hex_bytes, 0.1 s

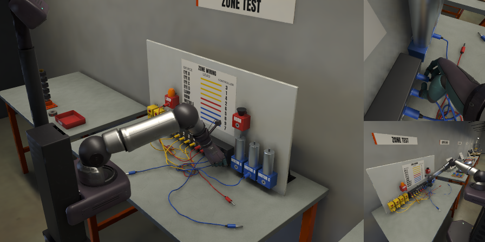R 162 1028 1598, 15 86 48, 59 31 -75, 10, tips 15 29 105, 18 63 108, 6 45 62, -10 43 56, -22 42 51. Base. Camera 1077, -1 45 89, 100 2 0

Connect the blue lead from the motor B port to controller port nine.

7BE7B87768327F7796E3E800800800800800800800800800800800800800800800800800800
